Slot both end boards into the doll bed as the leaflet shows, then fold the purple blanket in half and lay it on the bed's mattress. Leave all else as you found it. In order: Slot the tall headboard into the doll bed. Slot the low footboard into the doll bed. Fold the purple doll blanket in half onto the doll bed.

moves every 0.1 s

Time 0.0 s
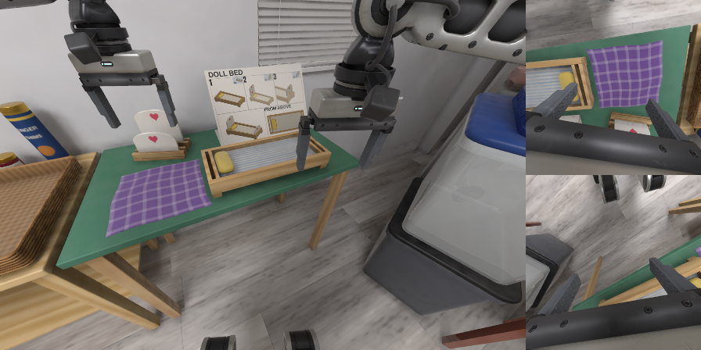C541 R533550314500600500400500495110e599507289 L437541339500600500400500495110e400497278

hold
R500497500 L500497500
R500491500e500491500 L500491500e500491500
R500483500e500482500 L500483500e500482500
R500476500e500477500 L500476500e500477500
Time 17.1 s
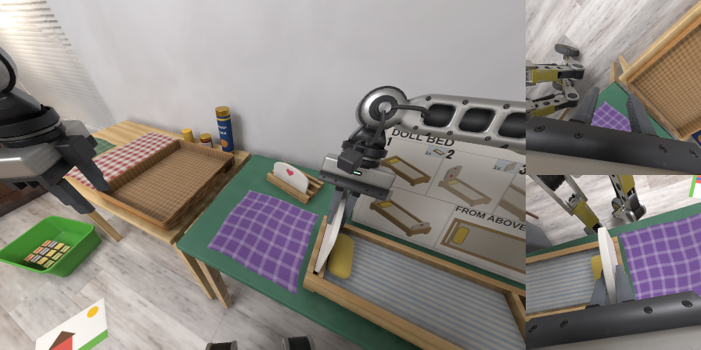C541 R537576300482592465411500546010e610525284 L422562304500600500487500599044e375516250

R500504500
R500505500
R500505500
R500505500
R500505500
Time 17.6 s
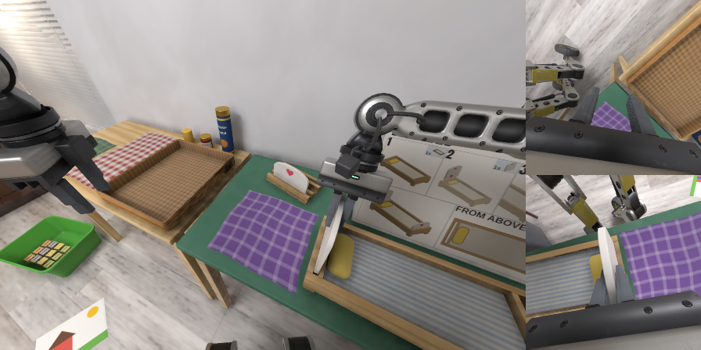C541 R537578300482592465411500546010e610526284 L422562304500600500487500599044e375516250

R500505500
R500505500
R500506500
R500506500
R500505500
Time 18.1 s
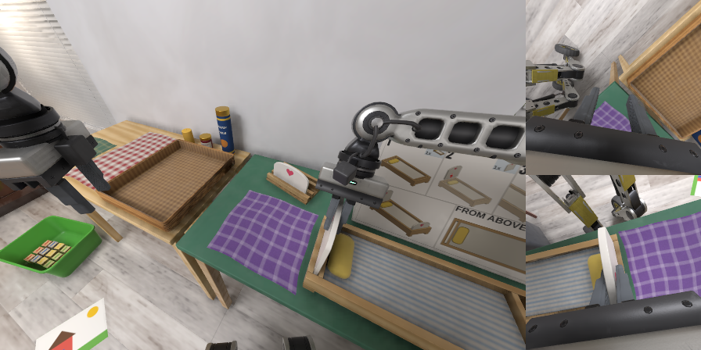C541 R537581300482592465411500546010e610527284 L422562304500600500487500599044e375516250

R500505500
R500505500
R500505500
R500505500
R500505500
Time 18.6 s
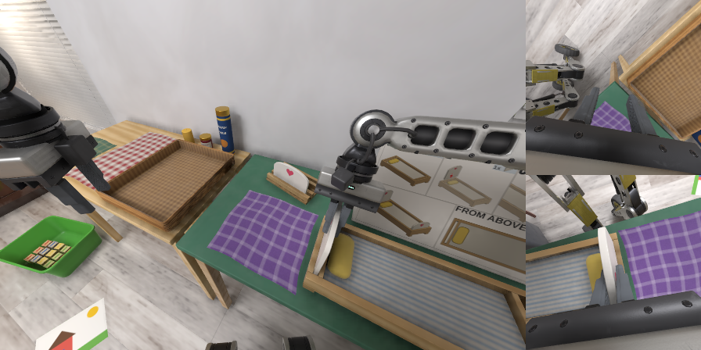C541 R537585300482592465411500546010e610528285 L422562304500600500487500599044e375516250

R500506500
R500506500
R501505500
R501504501e498496501
R500502500e499498501
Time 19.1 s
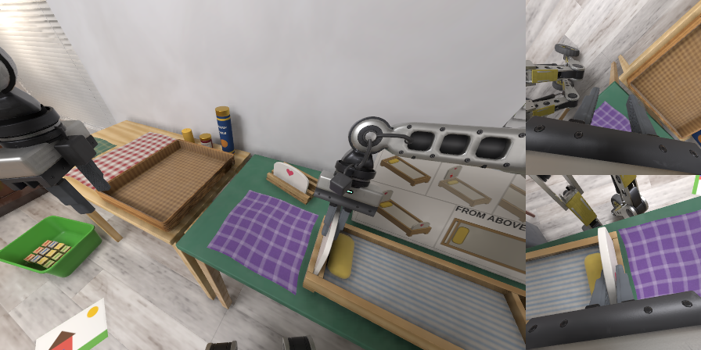C541 R537587300482592465411500546010e610528285 L422562304500600500487500599044e375516251

R500502500501500499500e500500500
hold
R500500500500500500500
hold
hold
hold
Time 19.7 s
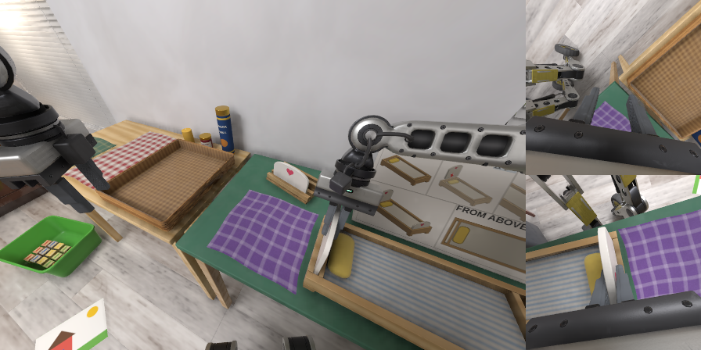C541 R537586300482592465411500546010e610528285 L422561304500600500487500599044e375516251

hold
hold
R500500500500500500540
hold
hold
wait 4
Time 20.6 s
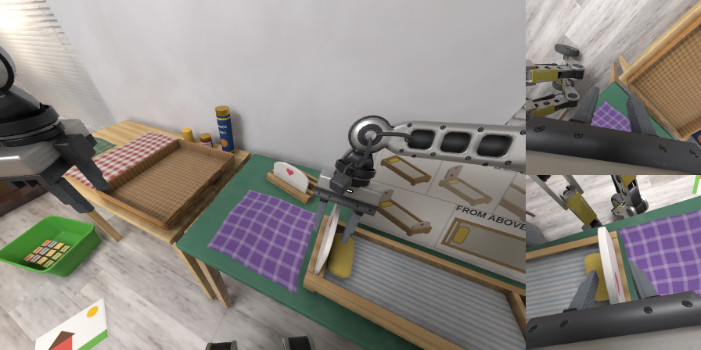C541 R537587300482592465411500546050e610528285 L422561304500600500487500599044e375516251

R500494500
R500484500
R500472501501501500500
R500462502501502499500
R498463509501507499500
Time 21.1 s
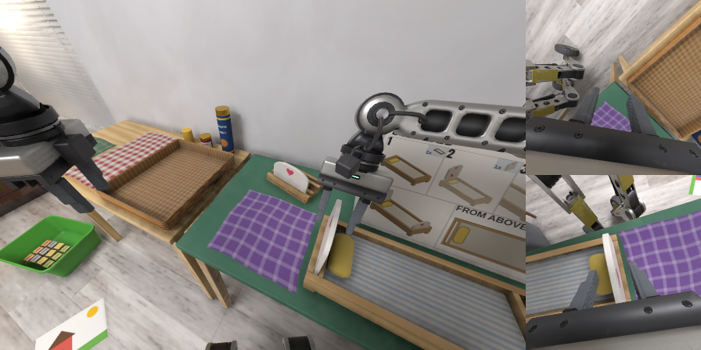C541 R537576300482593467412500548050e610524284 L422561304500600500487500599044e375516251

R495471518502513498500
R494481524502517498500
R495489526502518498500e495490504
R495495526503519497500
R495498525503519497500 L500500500
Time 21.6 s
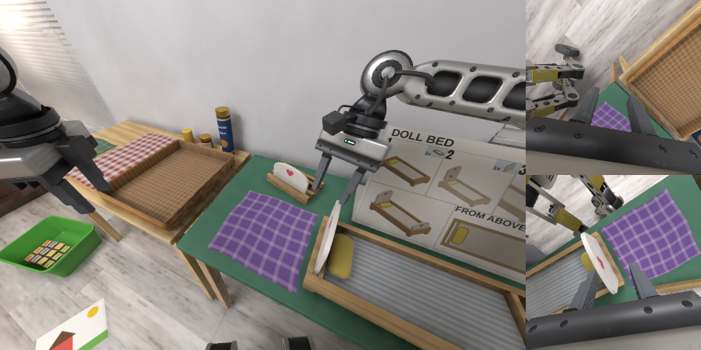C541 R534567312478595476430501571050e607519286 L422562304500600500487500599044e375516250

R495502525502518497500
R495504525501518496500
R496506524501519496500
R496507524501519496500
R496509524501518496500
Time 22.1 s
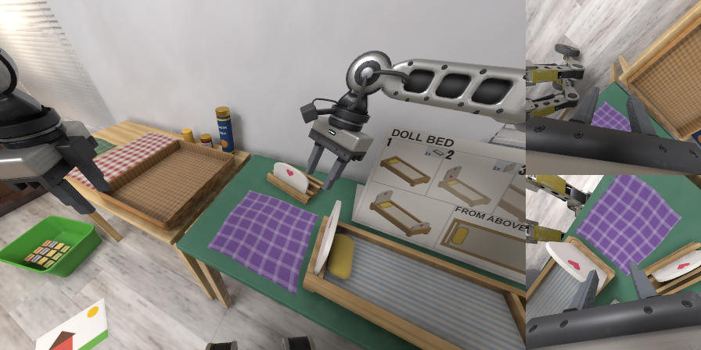C541 R532569324478596485456503590050e602519290 L422562304500600500487500599044e375516250

R496511523500518496500
R496511523500518496500
R497511523500518496500
R497511523500518496500e486498509
R496512523500519496500e485498509
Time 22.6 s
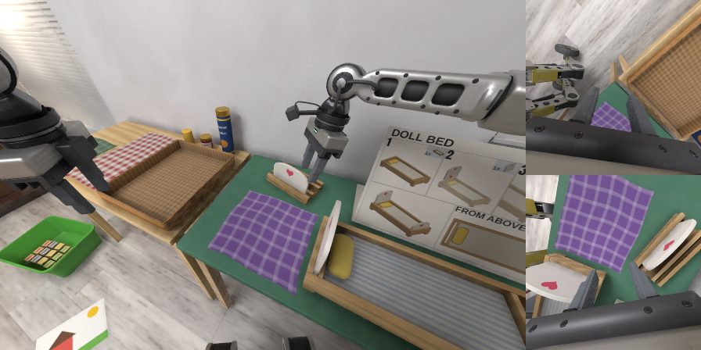C541 R530575338482598492491506599050e595519295 L422562304500600500487500599044e375516250

R496511524501519495500e483499510
R497511523500518495500e482501510
R497511523500518496500e481500510
R497512523500518496500e481501509
R496511523501518496500e480505510
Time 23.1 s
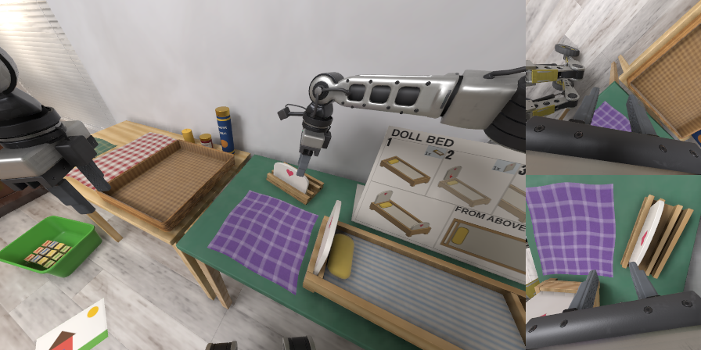C541 R528581350488599497526506596050e585519301 L422562304500600500487500599044e375516250

R496511522500518495500e478505509
R497511522500518496500
R497511523500518496500
R497511522500518496500
R497511521500518496500
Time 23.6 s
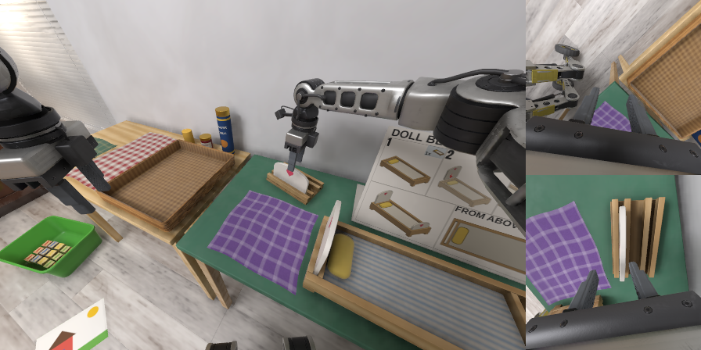C541 R526587362496600499557503582050e572522306 L422562304500600500487500599044e375516250

R497508518501514496500
R498506512501510497500
R499503507501506499500
hold
R500500500500500500500
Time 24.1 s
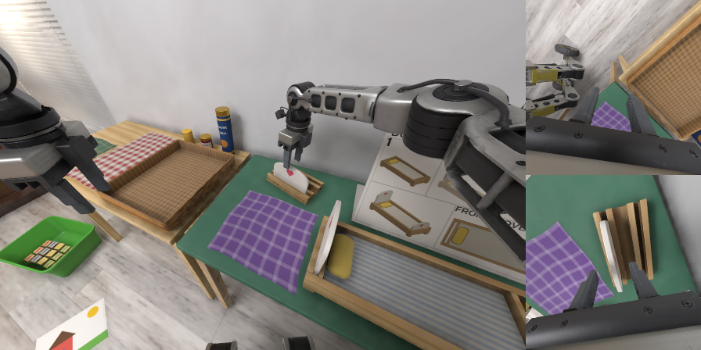C541 R526590368500600500570500571050e564525308 L422562304500600500487500599044e375516250

hold
R500500500
R500506501
R500513501
R500521500
R500525500
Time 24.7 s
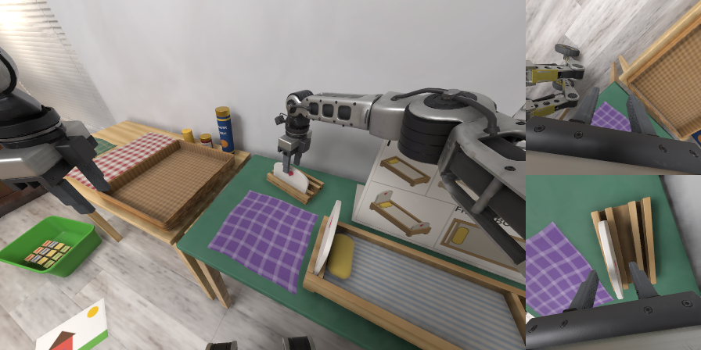C541 R526595368500600500570500572050e564527308 L422562304500600500487500599044e375516250

R500525500
R500521500
R500517500
R500514500
R500510500
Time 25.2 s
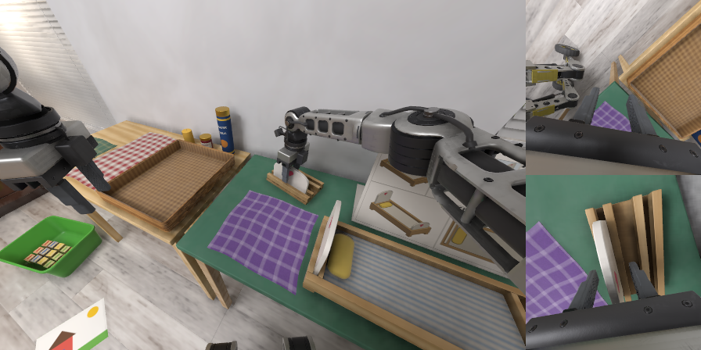C541 R526606368500600500570500572050e562533308 L422562304500600500487500599044e375516250

R500504500
hold
hold
R500500500500500500460
R500500500500500500460
R500500500500500500460
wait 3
R500500500500500500464
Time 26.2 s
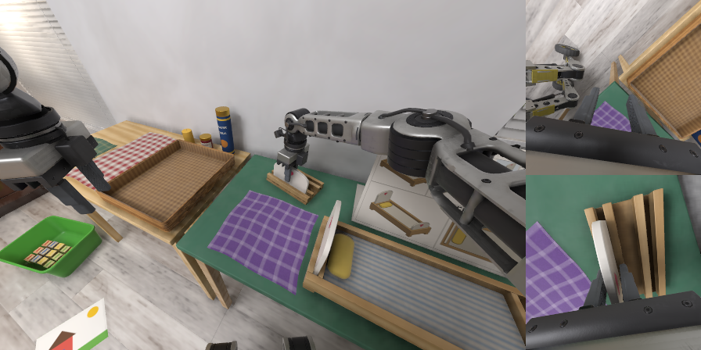C541 R526607368500600500570500572010e562534308 L422562304500600500487500599044e375516250

hold
hold
hold
R500492500
R501482500
R503472497500501500500
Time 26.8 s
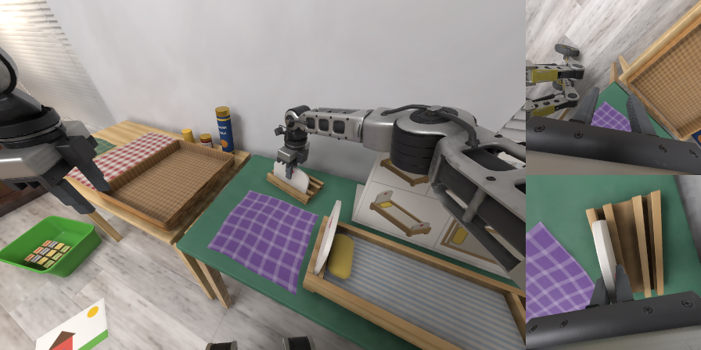C541 R526603368500600501570500572010e563532308 L422562304500600500487500599044e375516250

R507468492500503500500
R517470482500506500500
R527476472499510500500
R532479466499512500500
R533480465499512500500e547479478
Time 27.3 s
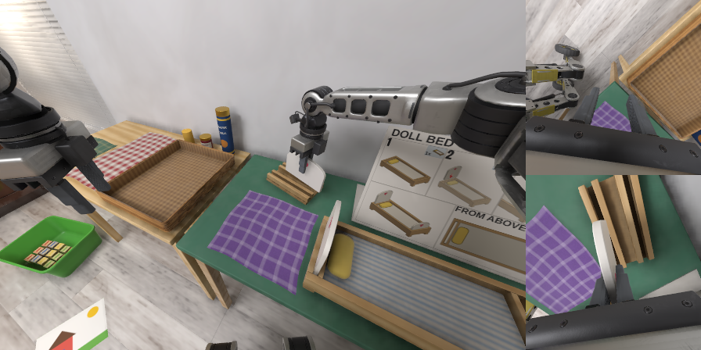C541 R534590359500600501577499563010e582521303 L422562304500600500487500599044e375516250

R533480464499512500500
R534482464499513500500
R535485464500513500500
R535489463499513500500
R535494463499513500500
